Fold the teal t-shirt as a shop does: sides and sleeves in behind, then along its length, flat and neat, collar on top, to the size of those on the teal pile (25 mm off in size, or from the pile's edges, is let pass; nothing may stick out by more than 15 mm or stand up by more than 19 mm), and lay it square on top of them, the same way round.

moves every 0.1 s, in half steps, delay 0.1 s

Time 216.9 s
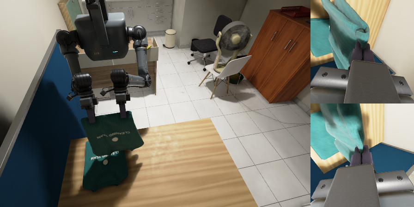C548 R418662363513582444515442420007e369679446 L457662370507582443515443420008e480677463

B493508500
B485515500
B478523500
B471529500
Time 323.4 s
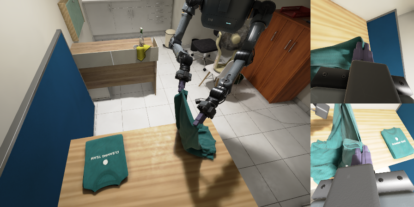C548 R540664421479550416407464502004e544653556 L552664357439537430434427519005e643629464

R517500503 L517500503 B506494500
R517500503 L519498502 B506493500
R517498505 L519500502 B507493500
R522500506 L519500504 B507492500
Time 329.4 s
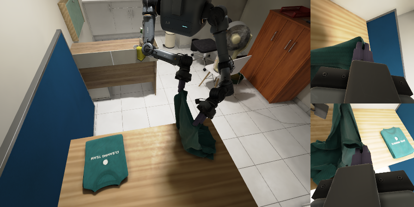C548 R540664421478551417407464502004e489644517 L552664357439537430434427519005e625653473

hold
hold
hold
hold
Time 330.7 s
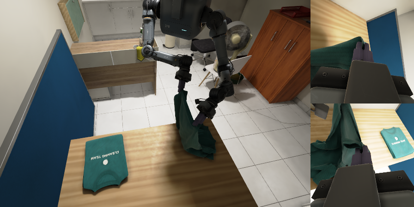C548 R540664421478551417407464502004e488647513 L552664357439537431434427519005e626658471

Re498506470 Le503530485
Re498502468 Le503530485
Re492494463 Le501530485
Re483482458 Le501530484
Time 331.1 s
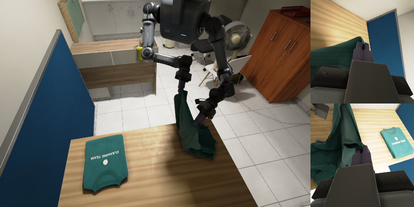C548 R540664421478551416407464502004e488649507 L552664357439537430434427519005e626665468

Re480480461 Le502530481
Re483484467 Le502528481
R500500500e486488472 Le500528482
Re489492476 Le500528482
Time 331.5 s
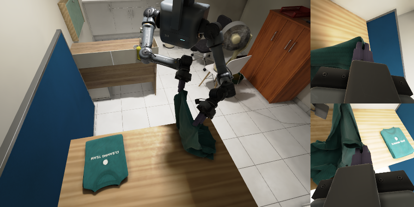C548 R540664421478551416407464502004e484646499 L552664357439537430434427519005e627671465

Re492496481 Le500526482
Re495498485 Le501520484
Re496500489 Le501516485
Re496500493 Le500514488
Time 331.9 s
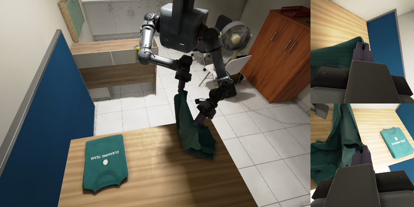C548 R540663421479551416407464502004e482645495 L552663357439537430434427519005e627677461

R498502498 L500502500
Re497502496 Le499508496
hold
hold
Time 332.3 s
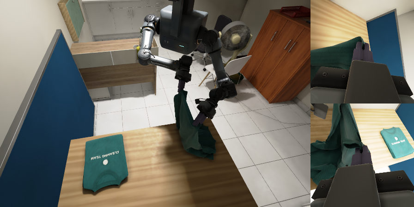C548 R540664421478551417407464502004e481646494 L552664357439537431434427519005e627679459

R500498500 L500500498
hold
hold
hold
hold
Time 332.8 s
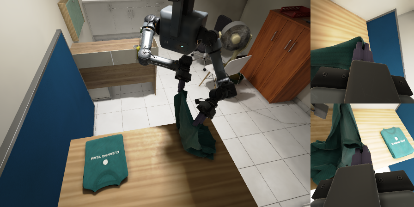C548 R540664421479551417407464502004e481645494 L552664357439537431434427519005e627680459

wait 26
Re493508504
Re484518509
Re480524512
Re480522512
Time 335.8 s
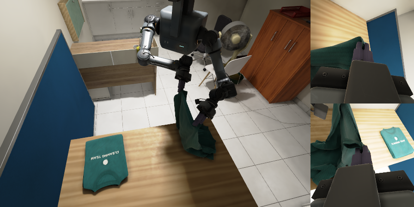C548 R540664421478551417407464502004e480647495 L552664357439537431434427519005e627680459

Re480520512
Re482520514
Re482518512
R502500502e484518511
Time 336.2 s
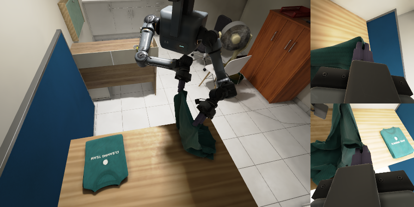C548 R540664421478551417407464502004e476652497 L552664357439537431434427519005e627680459

Re486516511
hold
R500500500e492514510
Re490518512
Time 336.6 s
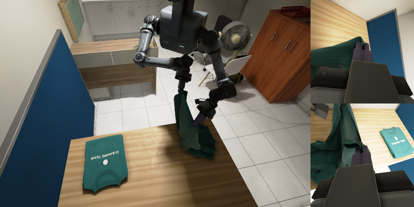C548 R540664421478551417407464502004e473655500 L552664357439537431434427519005e627680459

R496502501 L498502500
R494506499 L496506499
R489512498502500500500 L491510498502500498500
R485516499504500499500 L485516497501498496500
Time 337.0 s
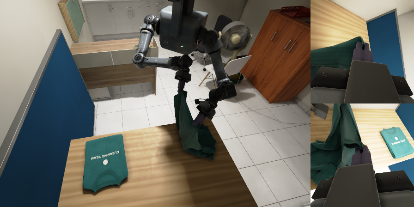C548 R540664421478551416407464502004e472658502 L551664357439537431434427519005e626680459

R479522496506500499500 L479522496501498496500
R473530495505500497500 L471532496503498495500
R466536493507498496500 L464538493505498493500
R462540492507498496500 L460540494505498493500
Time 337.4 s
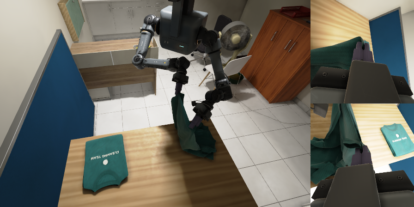C548 R535669420479554419406466501004e470663505 L547669356441541431432429517005e623681458

R460542492507500496500 L460542494505498493500
R458544494507500496500 L460544494505498493500
R458544492510498498500 L460542492503498493500
R460542492510498498500 L458544492505498493500
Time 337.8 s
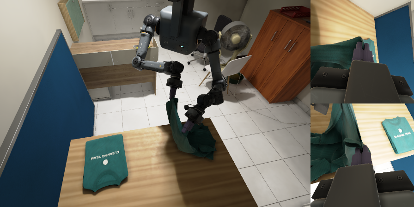C548 R526679418482560422405468498004e468672513 L538679354444546432428432513005e618682457

R460542492507500496500 L460544492504498491500
R458542492507500496500e501530536 L460542492504498491500
R458542492509498496500e507530535 L458544494505498493500
R458542492509498494500e513530534 L458542492505498493500
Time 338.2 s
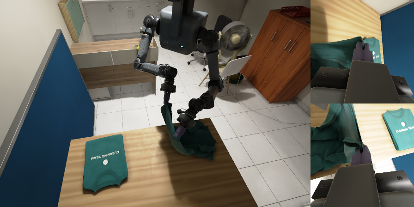C548 R517688416484566426404471495004e469680522 L528689353448552433424436510005e611682455

R458544492509500494500e519530531 L460542492505498493500
R460542492509500496500e522526528 L460542492505500495500
R460542492507498496500e523520524 L460542492505500495500
R460540492507498494500e522516520 L458542492507498493500
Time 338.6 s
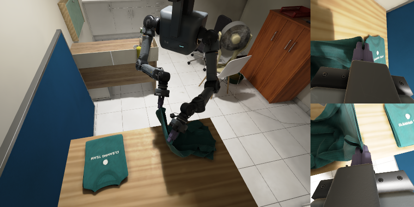C548 R507698415487572431403475492004e473687529 L519698351451557434421439507005e604682453

R458542492509498494500 L458542492507498493500
R458542492509500494500 L458542492505498493500
R460540492509500496500 L462540492505500493500
R462536493509498496500 L464538493505500495500
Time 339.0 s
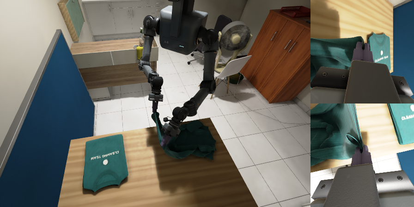C548 R498708413491576436403480490004e478690532 L509708349454562436418443504005e595679450

R466532493507498496500 L466532493503498495500
R474526495505500497500 L474524495503498495500
R481518498504500497500 L481518498
R487512498 L487512498502500498500
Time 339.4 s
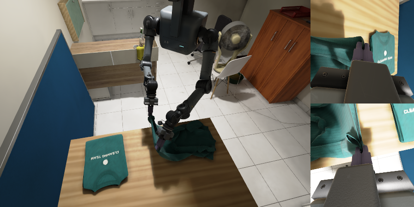C548 R490715412494580440402483488004e481690532 L502715348457566438415447502005e586677448

R493508497 L494508499
R496504499502500500500 L498502498
hold
L500500500
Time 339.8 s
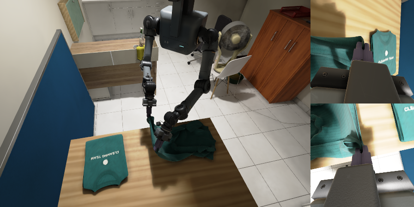C548 R488717411495581442402484487004e482690532 L500717348458567439415447501005e584676448

hold
hold
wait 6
R502500502 B501499501
R504500501 L502500502 B502498501
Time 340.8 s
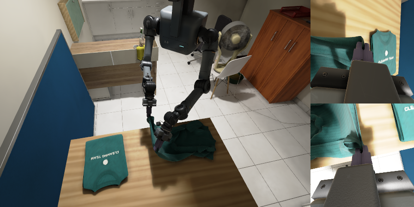C548 R488717411495581442402484487004e482690532 L500717348458567439415447501005e584676448

R504498501 L502500502 B502497502
R505498503 L503500504502502500500 B503496502
R507500505500502500500 L505500503 B504495503
R507502505 L505500503 B505494503
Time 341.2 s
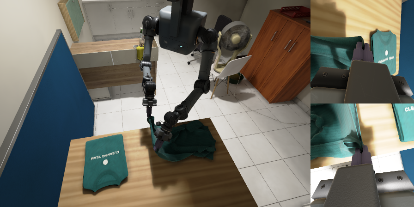C548 R489717411495581442402484487004e480690531 L500717348458567439415447501005e584676448

R509500504 L505500505500502500500 B505493504
R510500508500502500500 L507500507 B506492504
R512500508 L509500506500502500500 B507491505
R511500506500502500500 L507500505 B507491505
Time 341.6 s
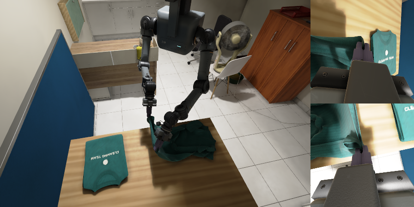C548 R489717412495581442402484487004e476691531 L500717348458567439415447501005e583677449

R514500507 L507500505500502500500 B508490506
R516500509500502498500 L509500506500502500500 B508490506
R516500509500504498500 L509500506500502500500 B509489507
R516500509 L510500508500504500500 B509488507
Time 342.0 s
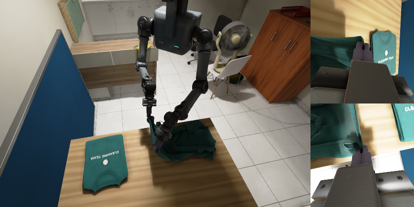C548 R489717411495581441402485487004e471691530 L500717348458567439415447501005e581678450

R516500509500502500500 L510500508 B509488507
R517500511500502500500 L510500508500502500500e518502500 B510488507
R518500511500504500500 L512502508500502498500 B510488507
R518498509 L512498508500504498500 B510487507
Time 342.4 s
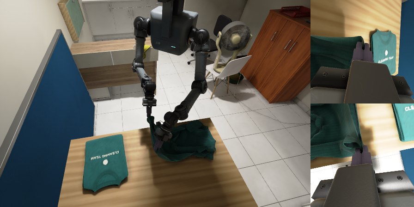C548 R489717412495581441402485487004e464692528 L500717348458567439415447501005e580679450

R518500509500502500500 L512500510500504500500 B510487507
R517502511500502500500 L512502510 B510487507
R518500511500504500500 L512500508500502500500 B510487507
R518498511 L511498506500504500500 B510487508
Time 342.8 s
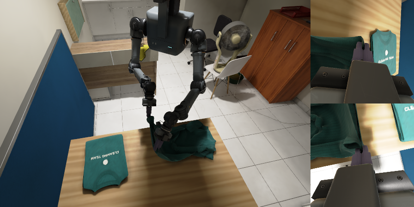C548 R488717412495581441402485487004e456692526 L500717348458567439415447501005e578680451

R518498509500502500500 L509500506 B510487508
R518500509500502500500 L512502508500502500500 B510488507
R518500509500502500500 L512500510500502500500 B510488507
R516500509500504500500 L510498508500504500500 B509489506
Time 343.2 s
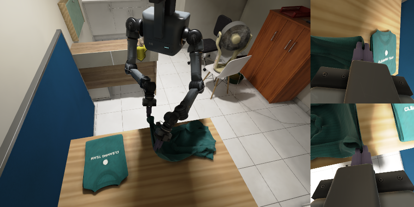C548 R488717412495581441402484487004e449691522 L500717348458567439415447501005e576681453

R516500509 L509500506 B509489506
R516500509 L509502506 B508489506
R514500507500502500500 L507500507500502500500 B508490506
R512500508 L507500507 B507491505
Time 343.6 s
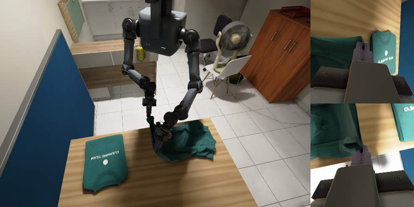C548 R488717412495581441402484487004e443691518 L500717348458567439415447501005e574682454

R511500504500502500500 L509500504500502500500 B506492505
R511500506 L507500505 B506493504
R511500506502502500500 L507500505500502498500 B506493504
R507500505 L505500503 B505494504
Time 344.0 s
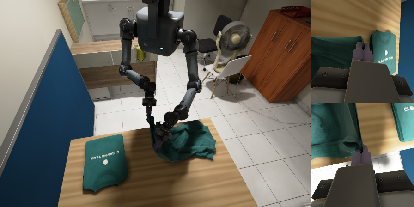C548 R488717412495581441402484487004e438690515 L500717348457567439415447501005e572682454

R507500503 L505500503500502500500 B504495503
R507500505 L505500503 B503496502
R507500503 L504500501 B502497502
R502500502500502498500
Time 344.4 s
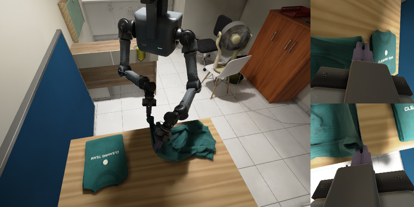C548 R488717411495581442402484487004e436690513 L500717348457567439415447502005e571683455

B501499500
R502500500500500500500
hold
hold
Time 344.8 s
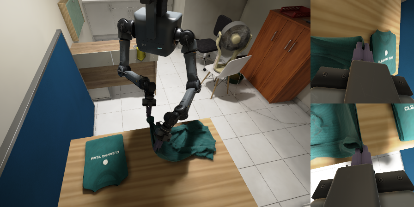C548 R488717411495581442402485488004e435690513 L499717348457567439415447502005e571683455

hold
hold
hold
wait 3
L500498500
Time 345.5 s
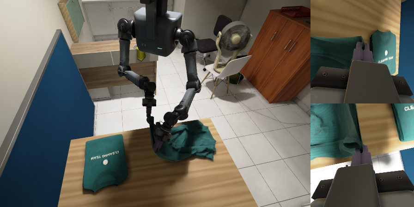C548 R488717411495581442402485488004e436690513 L500717348457567439415447502005e571683455

R500498500e502510498 Le500510498
Re501518496 Le501518496
Re501522494 Le501522496
Re503524493 Le499522494
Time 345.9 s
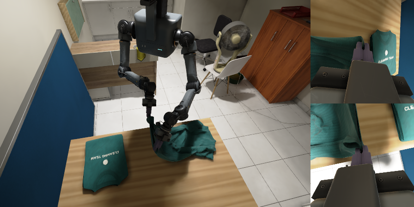C548 R488717411495581442402485487004e436692512 L500717348457567439415447502005e571685454

Re502528491 Le498526492
Re502530491 Le498530492
Re504532491 Le496532491
Re506534489 Le494532489
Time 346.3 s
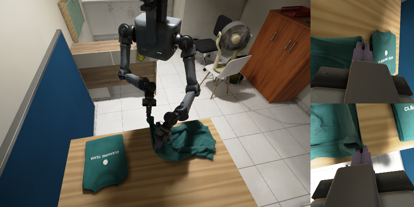C548 R488717411495581442402485487004e436698511 L500717348457567439415447502005e571690453

Re506534489 Le494532489
Re505532487 Le494532489
Re505532487 Le493530487
Re505532487 Le491530487
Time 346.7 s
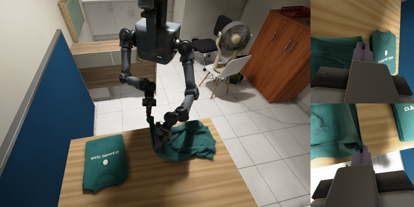C548 R488717411495581442402485487004e437705508 L500717348457567439415447502005e570698451

Re506530489 Le491528487
Re506526491 Le492524489
Re504520491 Le492518491
Re505516493 L500502500e494514493
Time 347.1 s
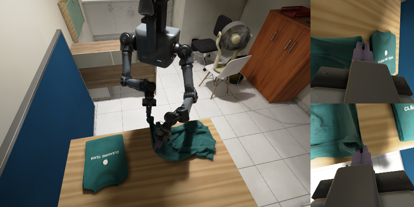C548 R488717411495581442402485487004e438712506 L500717348457567439415447502005e568704448

R500502500 Le497510495
hold
hold
hold
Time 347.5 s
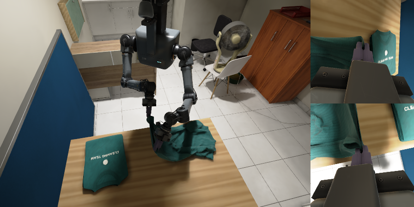C548 R488717411495581442402485487004e439714505 L500717348457567439415447502005e567706447

hold
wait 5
R496504499 L498504498
R491510498502500500500 L493510497502500498500
R485518497504500499500 L485518497504500497500
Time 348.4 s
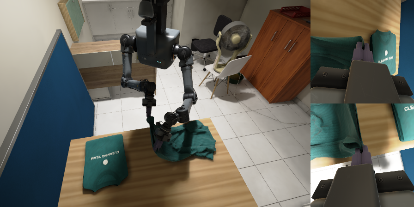C548 R488717411495581442402485487004e439714505 L499717348457567439415447502005e567706447

R481524496504500499500 L479524496505498495500
R473530495506500499500 L474532495507498493500
R468538494508500498500 L470536494507500493500
R468540492508498498500 L468538494509500494500
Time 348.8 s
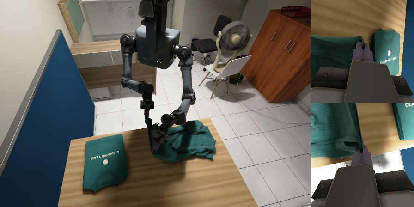C548 R484722410495583445402486487004e440716508 L495723347460571441413450499005e564705446

R468540494508498498500 L466540495509498494500
R466540495508500498500 L466540493509498492500
R464540493508500498500 L466542493509500492500
R466540493508500498500 L468540492509500492500
